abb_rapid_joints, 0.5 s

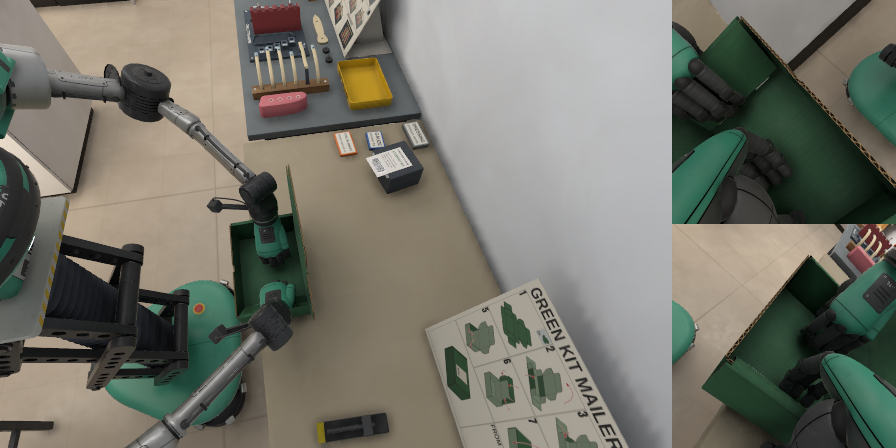R joints 43 40 -65 84 82 -57 -62, 441 -113 830, 6 -9 -99, -1 100 -9, 56, tips 15 15 125, 21 86 125, 4 86 125, -13 82 122, -28 76 109. L joints 55 28 -80 80 70 -64 -43, 439 66 825, 4 35 -93, 3 93 35, 34, tips 15 -22 124, 21 -71 125, 4 -72 126, -13 -72 121, -28 -74 109. Torso joints 364. Base. Camera 515 -366 1645, 12 49 -86, 98 -20 2
T_ROB_R: MoveAbsJ [43.4,39.7,-65.1,84.5,82.2,-57.4,-62.1], vmax, fine, tool0;
T_ROB_R: g_MoveTo 55.7;
T_ROB_R: Set_thumb [15.1,15.2,124.7];
T_ROB_R: Set_index [20.9,85.5,125.1];
T_ROB_R: Set_middle [4.1,86.3,125.3];
T_ROB_R: Set_ring [-12.6,81.7,121.7];
T_ROB_R: Set_little [-27.7,76.3,109.2];
T_ROB_L: MoveAbsJ [55.5,27.6,-80.3,79.8,70.4,-64.2,-43.4], vmax, fine, tool0;
T_ROB_L: g_MoveTo 34.2;
T_ROB_L: Set_thumb [15.2,-22.3,124.4];
T_ROB_L: Set_index [20.9,-71.4,125.0];
T_ROB_L: Set_middle [4.3,-71.6,125.7];
T_ROB_L: Set_ring [-12.7,-71.9,121.2];
T_ROB_L: Set_little [-27.7,-74.3,109.2];
Set_torso [364.1];
Set_base [0.0,0.0,0.0];

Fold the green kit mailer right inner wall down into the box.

T_ROB_R: MoveAbsJ [43.6,39.2,-65.2,84.0,82.0,-57.5,-61.9], vmax, fine, tool0;
T_ROB_R: g_MoveTo 48.3;
T_ROB_R: Set_thumb [15.2,22.7,124.7];
T_ROB_R: Set_index [20.8,84.8,125.0];
T_ROB_R: Set_middle [4.2,86.2,125.2];
T_ROB_R: Set_ring [-12.5,81.9,121.8];
T_ROB_R: Set_little [-27.9,66.6,109.3];
T_ROB_L: MoveAbsJ [55.0,27.1,-81.1,78.6,69.7,-64.0,-43.4], vmax, fine, tool0;
T_ROB_L: g_MoveTo 45.3;
T_ROB_L: Set_thumb [15.0,-21.7,124.2];
T_ROB_L: Set_index [23.0,-92.9,126.5];
T_ROB_L: Set_middle [3.6,-72.2,126.0];
T_ROB_L: Set_ring [-12.8,-72.2,121.3];
T_ROB_L: Set_little [-27.6,-74.2,109.2];
